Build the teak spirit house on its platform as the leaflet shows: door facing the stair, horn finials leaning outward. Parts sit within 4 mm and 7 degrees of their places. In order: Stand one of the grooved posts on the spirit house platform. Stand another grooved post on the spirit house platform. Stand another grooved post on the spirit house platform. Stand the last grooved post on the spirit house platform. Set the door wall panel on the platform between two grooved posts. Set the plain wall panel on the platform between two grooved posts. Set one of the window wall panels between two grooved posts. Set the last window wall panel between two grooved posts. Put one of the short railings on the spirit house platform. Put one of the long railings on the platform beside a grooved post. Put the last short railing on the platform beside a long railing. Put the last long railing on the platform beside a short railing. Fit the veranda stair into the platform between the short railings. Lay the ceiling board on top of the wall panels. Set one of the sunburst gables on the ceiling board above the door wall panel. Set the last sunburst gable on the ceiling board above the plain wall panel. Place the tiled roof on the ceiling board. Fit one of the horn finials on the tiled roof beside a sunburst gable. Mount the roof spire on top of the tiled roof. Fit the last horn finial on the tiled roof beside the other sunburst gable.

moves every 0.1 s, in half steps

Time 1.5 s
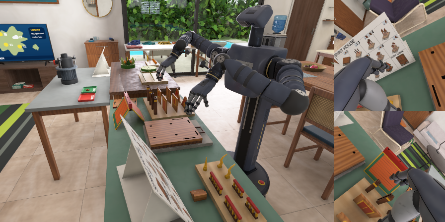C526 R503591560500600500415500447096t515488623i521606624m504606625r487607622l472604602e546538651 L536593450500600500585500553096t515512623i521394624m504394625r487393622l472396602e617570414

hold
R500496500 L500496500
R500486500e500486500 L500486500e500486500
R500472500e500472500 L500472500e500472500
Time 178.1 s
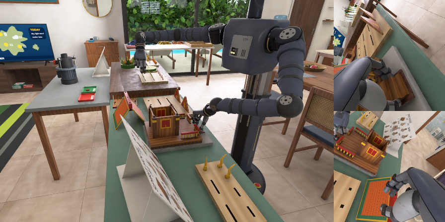C526 R463581564500600499508499400023t515528624i524565625m506565625r490540566l478539559e520533635 L547646496471596495524502403045t515485624i523426625m506425625r490458556l478458551e618577421

hold
Lt500486499i500507499m500506499r500499500
Lt500495500i500502500m500502500r500499500
L502504499t500501500i500499500m500499500r500501500
Lt500502500i500497500m500498500r500501500
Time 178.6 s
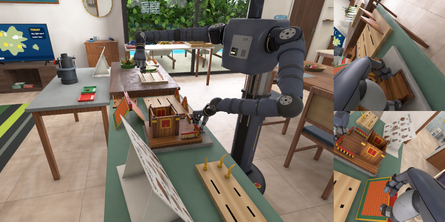C526 R463581564500600499508499400023t515528624i524565625m506565625r490540566l478539559e520533635 L547646496471596495524503403046t515487625i523426625m506425626r490457556l478458551e618577421

Lt500502500i500496500m500496500
Lt500503500i500494500m500495500
Lt501510500i500484500m500489500r500500503l500501504
Lt500507500i501482500m500490500r500501504l500501503
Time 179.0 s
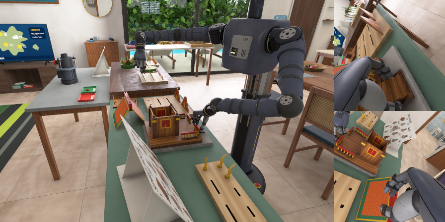C526 R463581564500600499508499400023t515528624i524565625m506565625r490540566l478539559e520533635 L547646496471596495525502403057t515491625i523420625m506419625r490458557l478459551e619577421

Lt500504500i501488500r500501507l501502506
Lt500499500i501499500l500501503
R498498501t500495500i500505500m500505500 L499496498i500503500r500501504l500500503
R490490508500504500500t500487500i500514500m500514500 L500480500i500503500r500500502l500500502
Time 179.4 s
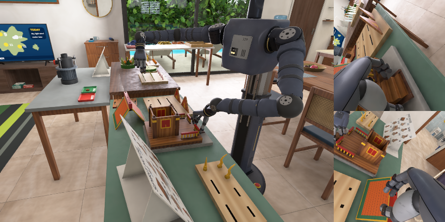C526 R463581564500600499508499400024t515527624i524566625m506566625r490540566l478539559e520533635 L547646496471596495524502403069t515495625i524410625m506412625r490459563l478460557e618577422

R479484518500508500500t500483500i500517500m500517500 L499462498r500500502
R468492529500518500500 L500438494i500501500r500500502
R459504534500530500500 L500422489501498497500l501500501
R458514537502536499500 L500410477500492496500
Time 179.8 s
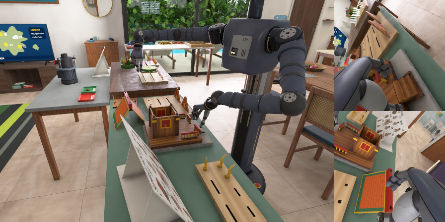C526 R457580569500600499495499400057t515511624i524583625m506583625r490540566l478539559e521532636 L547634495471596495525502403068t515495625i524411625m506412625r490460566l478461558e619572418

R458520537502536499500 L501406463502488495500l500500501e510448464
R459522534500536500500 L502410448504484494500
R461524534501538502500 L500416438504482494500
R463528533501538502500 L501424429504480492500
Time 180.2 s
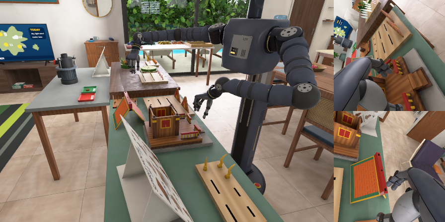C526 R448584577500600500468500405058t515510624i524583625m506583625r490540566l478539559e522532637 L547615484475597494536503407068t515495625i524412625m506412625r490460566l478461559e623561410

R461530534501536502500 L501428423504480492500
R461534532500536500500 L500434419505480492500
R462536531500536500500 L500440415505480492500
R464540530501536502500e497498499 L501444410504478492500
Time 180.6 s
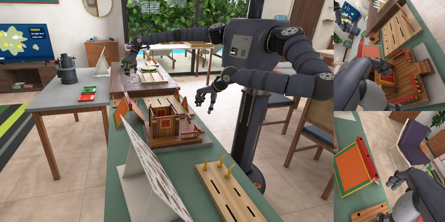C526 R441591583501600500447500415058t515510624i524583625m506583625r490540566l478539559e522534637 L548602470481598494548504412068t515495625i524412625m506412625r490460566l478461559e632551405

R464542530501536502500 L502448408504478492500
R464542530501538502500 L501452406504478494500
R465548528500538500500 L501456404504478494500
R465552528500536500500 L502460401505478492500
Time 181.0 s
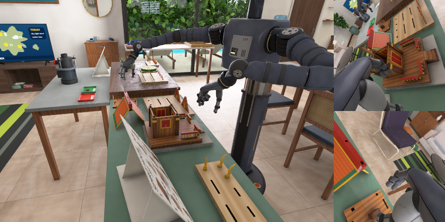C526 R432601590500600500424500436058t515510624i524583625m506583625r490540566l478539559e521535635 L548590447487599495563504423068t515495625i524412625m506412625r490460566l478461559e642543402

R467556527501536502500 L501462399505478492500e528470496
R471560526501536502500 L501466399505476492500
R472562523501536502500 L501470399504476492500
R476570522500538500500 L502476397504478492500
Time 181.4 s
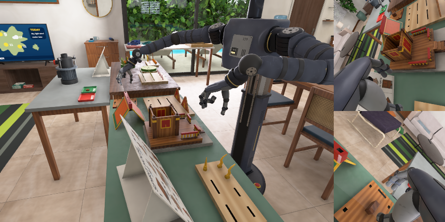C526 R425614596500600500409500458058t515510624i524583625m506583625r490540566l478539559e518539631 L549583426494600498576503435068t515495625i524412625m506412625r490460566l478461559e646538402

R477576519500536500500 L502478397504478492500
R481580513500530500500 L502486403504480492500
R486580509503524501500 L502494414502484495500
R492568507503516501500 L501506434500490496500
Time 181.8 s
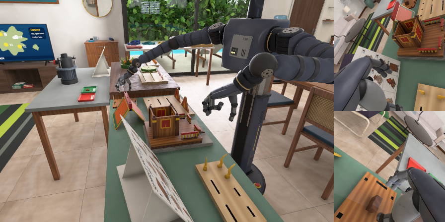C526 R422628599500600499403500478058t515510624i524583625m506583625r490540566l478539559e514547623 L549580408499600500584501445068t515495625i524412625m506412625r490460566l478461559e646537402

R495550504 L501514457
R499526503 L501510480
R501510502500502500500
L500500500
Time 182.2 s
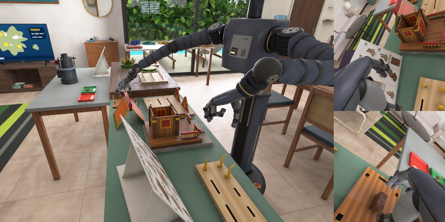C526 R421637600500600500401500483058t515510624i524583625m506583625r490540566l478539559e513551620 L550581400500600500585500448068t515495625i524412625m506412625r490460566l478461559e645538402

hold
R499500498
hold
R499508498
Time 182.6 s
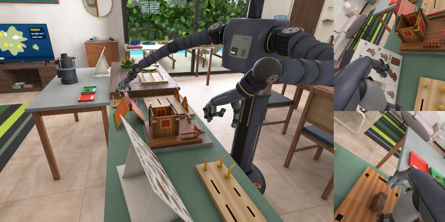C526 R421637599500600500401500483058t515510624i524583625m506583625r490540566l478539559e513551619 L549581400500600500585500448068t515495625i524412625m506412625r490460566l478461559e645538402

R500522500500498500500
R502532499
R500534500
R499530498
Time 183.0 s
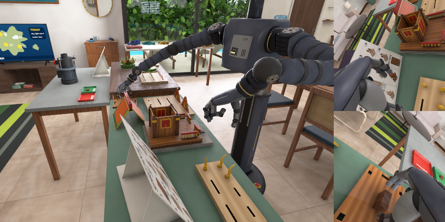C526 R421643599500600500402500483058t515510624i524583625m506583625r490540566l478539559e513555616 L549581400500600500585500448068t515495625i524412625m506412625r490460566l478461559e645538402

R500524500
R501514502
hold
R501502502
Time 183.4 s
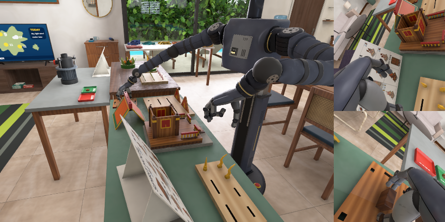C526 R421646599500600500402500483058t515510624i524583625m506583625r490540566l478539559e513558613 L549581400500600500585500448068t515495625i524412625m506412625r490460566l478461559e645538402

Rt500506500i500496500m500496500
Ri500495500m500495500
Rt500506500i500495500m500495500
Rt500504500i500495500m500495500
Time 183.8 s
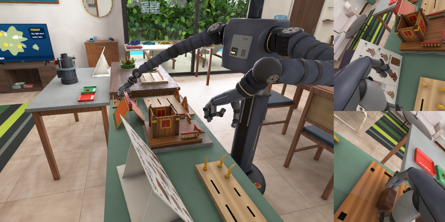C526 R421647599500600500402500483048t515515624i524579625m506579625r490540566l478539559e513559613 L549581400500600500585500448068t515495625i524412625m506412625r490460566l478461559e645538402

Rt500504500i500495500m500495500
Ri500495500m500495500
Rt500503500i500495500m500495500
Rt500503500i500495500m500495500
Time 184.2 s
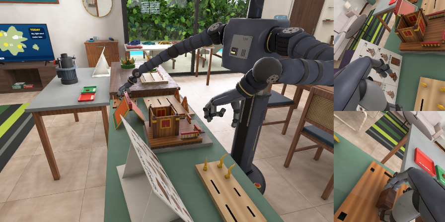C526 R421647599500600500402500483039t515519624i524573625m506573625r490540566l478539559e513558613 L549581400500600500585500448068t515495625i524412625m506412625r490460566l478461559e645538402

Rt500503500i500501500m500501500
Rt500505499i499497499m500498499
Rt501519496i499491498m500491497r500500498l501501498
Rt502530491i498484496m500484495r500500497
R500496500t503533489i498483495m499483494l501500497
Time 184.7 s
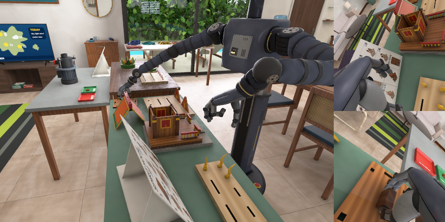C526 R421647599500600500402500483034t515521624i523571625m507571625r490540564l479540557e513559613 L549581400500600500585500448068t515495625i524412625m506412625r490460566l478461559e645538402

R500484500t503534489i498482495m499483494r500500497l500500498
R499468498r500500497l500500498
R499448498l500500498
R502428499t503534488r500500497l501501498
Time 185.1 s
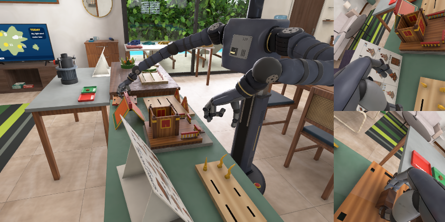C526 R421639599500600500402500483034t515521624i523570625m506570625r490540561l479540555e513554617 L549581400500600500585500448068t515495625i524412625m506412625r490460566l478461559e645538402

R505408496e505436549
R509394490r500501497l500501498
R517392477
R525396463
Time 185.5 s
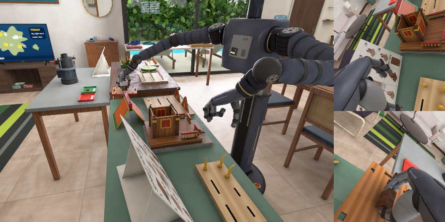C526 R423618596500600500402500483034t515522624i523571625m506570625r490541558l479541553e515541628 L549581400500600500585500448068t515495625i524412625m506412625r490460566l478461559e645538402

R534404447r499501498l500501498
R541412438500498500500 L502500499
R546424429
R549430424r500502499
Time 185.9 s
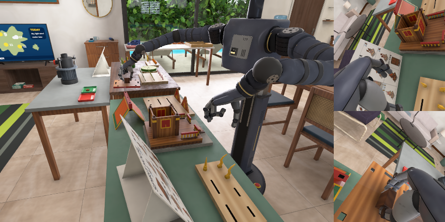C526 R432600583499600500402499482034t515522624i523571625m506570625r490541556l478542551e519534634 L550581400500600500585500448068t515495625i524412625m506412625r490460566l478461559e645538402

R551438419499498498500
R553442419
R556450415499498498500e490488491
R557454413
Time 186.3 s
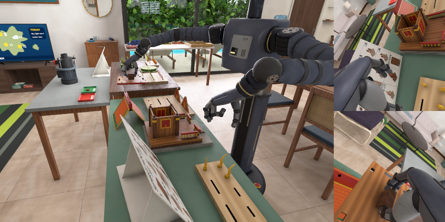C526 R443589565500600500402500481034t515522624i523571625m506570625r490543556l478542551e519532633 L549581400500600500585500448068t515495625i524412625m506412625r490460566l478461559e645538402

R559458412500498500500
R560462409
R558464410499498498500
R560468409499496498500
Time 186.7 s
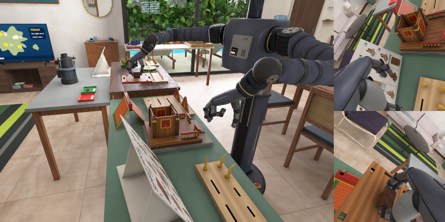C526 R456581546500600500402500480034t515522624i523571625m506570625r490543556l478542551e514532627 L550582400500600500585500448068t515495625i524412625m506412625r490460566l478461559e645538402

R562472409
R562476409e464500437
R562478409e463498428
R562482409502498499500e464496426
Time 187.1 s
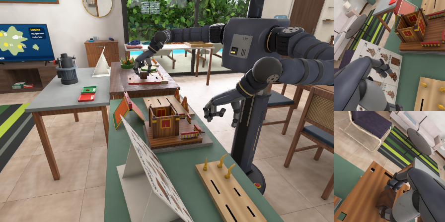C526 R469576527500600500402500479034t515522624i523571625m506570625r490543556l478542551e506533615 L550582400500600500585500448068t515495625i524412625m506412625r490460566l478461559e645537402

R561486407
R561488407500498500500
R563494406
R564500408500498500500
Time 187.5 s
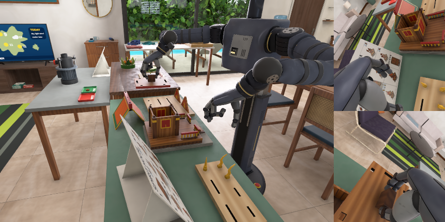C526 R482575507499600500402500478034t515522624i523571625m506570625r490543556l478542551e500534596 L549582400500600500585500448068t515495625i524412625m506412625r490460566l478461559e645538402

R562508409e487506402
R560516409500498500500e495506400
R558530415e502516403
R551550426e508528418
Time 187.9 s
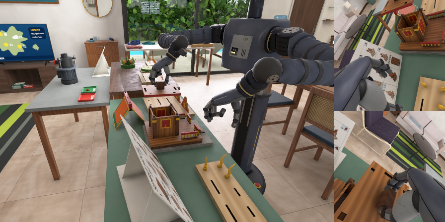C526 R495580488500600500403500477034t515522624i523571625m506570625r490543556l478542551e498536574 L550582400500600500585500448068t515495625i524412625m506412625r490460566l478461559e645538402

R532572454e510538452 Le502494499
R512582481e510542481
R502574499e508536499
R501552502
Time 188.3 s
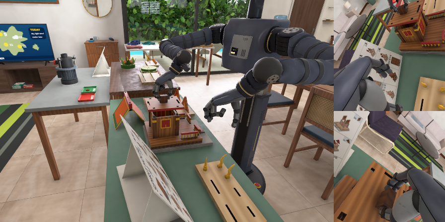C526 R497594483500600501403500477034t515522624i523571625m506570625r490543556l478542551e500544568 L550581400500600500585500448068t515495625i524412625m506412625r490460566l478461559e645537401

R501526502
hold
hold
hold
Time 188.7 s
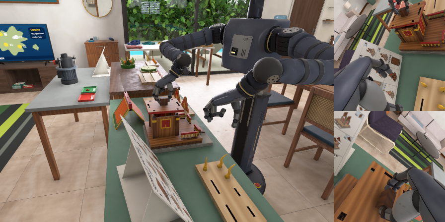C526 R497598483499600500403500477034t515522624i523571625m506570625r490543556l478542551e501546568 L550582399500600500585500448068t515495625i524412625m506412625r490460566l478461559e645537401

hold
hold
R500506500499498498500
R498512501
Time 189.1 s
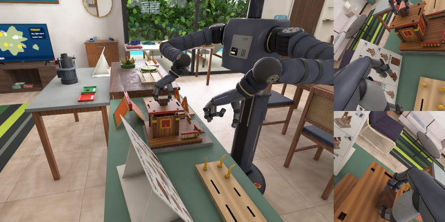C526 R497598483500600500403500476034t515522624i523571625m506570625r490543556l478542551e501546568 L550582400500600500585500448068t515495625i524412625m506412625r490460566l478461559e645537401

R498514501501498497500
R498512501
R500512500
R502512499
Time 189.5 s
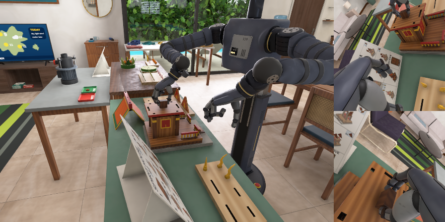C526 R497602484501600501403501475034t515522624i523571625m506570625r490543556l478542551e501548568 L549582400500600500585500448068t515495625i524412625m506412625r490460566l478461559e645537401

R502508499
Rt502534488i499483496
hold
hold
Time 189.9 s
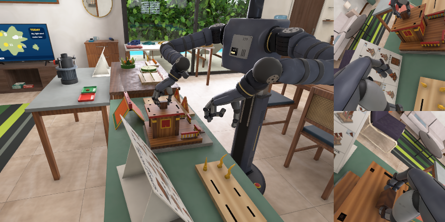C526 R497603483501600500403501475034t515522624i524570625m506571625r490543556l478542551e501548568 L550582400500600500585500448068t515495625i524412625m506412625r490460566l478461559e645537401

R501502502
R501506502
R500506500
R500506500t501526492i498487497m500487496
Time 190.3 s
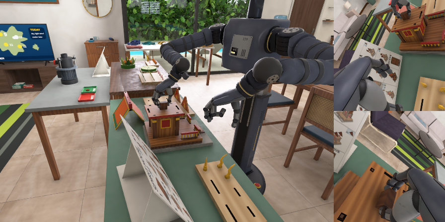C526 R497604483501600500403501475034t515522624i524570625m506571625r490543556l478542551e502549568 L550581400500600500585500448068t515495625i524412625m506412625r490460566l478461559e645537401

Rt500509498i499496499m500496499
Rt500499500i500501500m500501500
Rt500498500i501502500m500502500
Rt500497500i500503500m500503500
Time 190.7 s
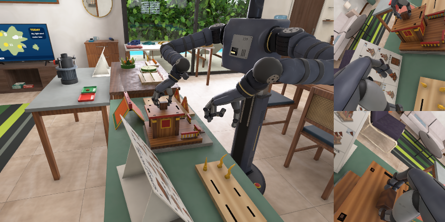C526 R497604483501600500403501475039t515519624i524573625m506573625r490543556l478542551e502549568 L550582400500600500585500448068t515495625i524412625m506412625r490460566l478461559e645537401

Rt500496500i500504500m500504500
Rt500489500i500511500m500511500r500498504l500498504
Rt500492500i500509500m500509500r500499504l500499503
Rr500498507l501498506
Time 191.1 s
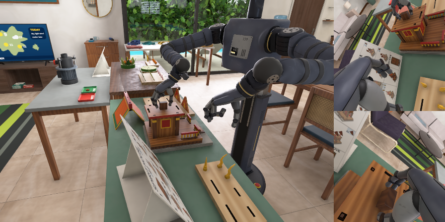C526 R497605484501600500403501475057t515510624i524582625m506583625r490542559l478540554e502549568 L550581400500600500585500448068t515495625i524412625m506412625r490460566l478461559e645537401

Rr500500504l500499503
R500496500r500500504l500500503
R500480500r500500502l500500502
R501460504r500500502
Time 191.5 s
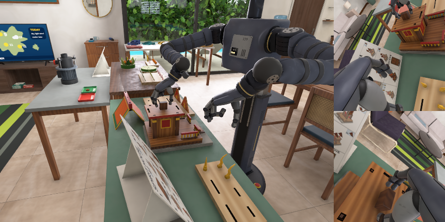C526 R497603483501600500403501475058t515510624i524583625m506583625r490541564l478540557e502549568 L550582400500600500585500448068t515495625i524412625m506412625r490460566l478461559e645537401

R506446517500492500500e489468521
R514442531500484500500t500505500i500496500m500496500r500499502l501499502
R517454541500474500500t500513500i500488500m500488500
R518474542499466498500i500488500m500488500
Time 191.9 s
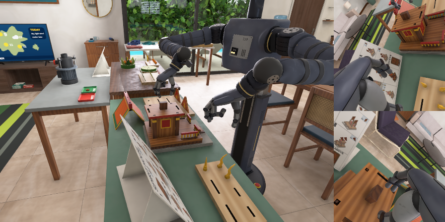C526 R500592490501600500408501462044t515517624i524576626m506576625r490540566l479539560e499542576 L550582400500600500585500448068t515495625i524412625m506412625r490460566l478461559e645537401

R517488541499462498500t500511500i500488500m500488500
R516492537500462500500t500508500i500494500m500495500
R515494535500462500500t500502500i500496500m500495500
R515496535499462498500t500502500m500498500
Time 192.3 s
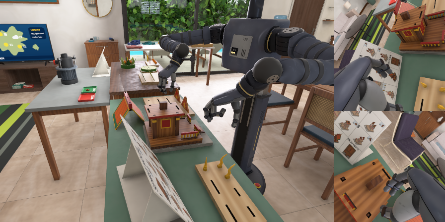C526 R503590498501600500422501437027t515525624i524567626m506567625r490540566l479539560e500540590 L550582400500600500585500448068t515495625i524412625m506412625r490460566l478461559e645537401

R516496537499462498500i499497499m500498499e509482565
R514496538498462501500t501509498i499494498m500495498r500500498l500501498
R514498538498462501500t500502500i500499500m500499500r499500500l500501500
R515500535499462498500t501506499i500498500m500497500r500500499l500501499
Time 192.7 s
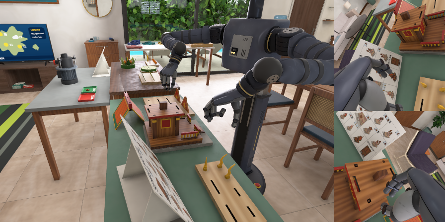C526 R506589506501600500443500418019t515530624i524564625m506564625r490540565l479539559e502537604 L550581400500600500585500448068t515495625i524412625m506412625r490460566l478461559e645537401

R515500535499462498500t500497501i500503501m500503501r500500501l500500501
R515500535499462498500
R516502537500462500500
R516502537500462500500
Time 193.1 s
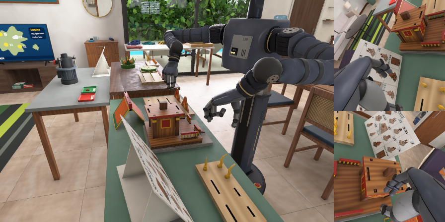C526 R510590513501600500468500405023t515528624i523566625m506567625r490540566l479539560e506535615 L550581400500600500585500448068t515495625i524412625m506412625r490460566l478461559e645537401

R515504535499462498500
R513504536499462498500
R513504536500462500500
R515504535500462500500
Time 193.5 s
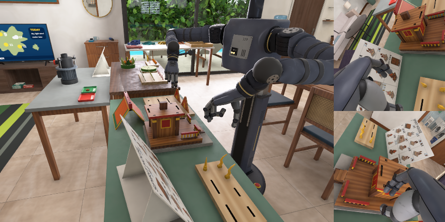C526 R513590521501600500495500400024t515528624i523566625m506567625r490540566l479539560e511533623 L550581400500600500585500448068t515495625i524412625m506412625r490460566l478461559e645537401

R515506535500462500500
R515506535500462500500
R516506537500462500500
R516508537500460500500
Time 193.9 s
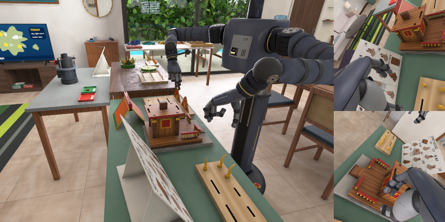C526 R516592528501600500523500403024t515528624i523566625m506567625r490540566l479539560e515532629 L550581400500600500585500448068t515495625i524412625m506412625r490460566l478461559e645537401

R515508535499460498500
R513508536500462500500
R515508535500462500500e507496508
R515510535500462500500e505492507
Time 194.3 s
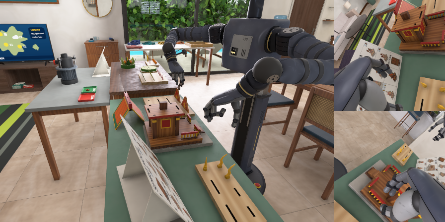C526 R520593536501600500550499413024t515528624i523566625m506567625r490540566l479539560e517532632 L550581400500600500585500448068t515495625i524412625m506412625r490460566l478461559e645537401

R514510533500462500500e503500503
R515512535500462500500e503502503
R515512535500462500500
R513512536500462500500
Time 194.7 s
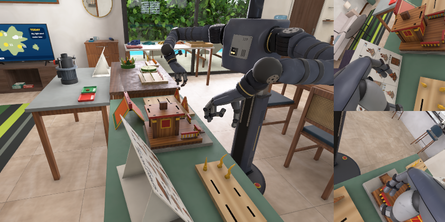C526 R523596543501600500572499430024t515528624i523566625m506567625r490540566l479539560e518532633 L550582400500600500585500448068t515495625i524412625m506412625r490460566l478461559e645537401

R515512535502460499500
R515514535502462499500
R514514533500462500500
R514516533499462498500
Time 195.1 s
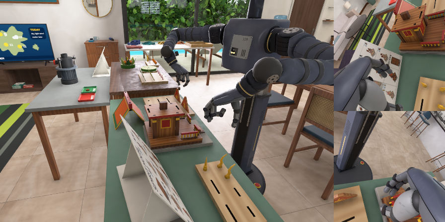C526 R526599551501600500588499453024t515528624i523566625m506567625r490540566l479539560e518532633 L550581400500600500585500448068t515495625i524412625m506412625r490460566l478461559e645537401

R514518533499462498500
R514518533500462500500
R514518533501462502500
R514520533502462499500
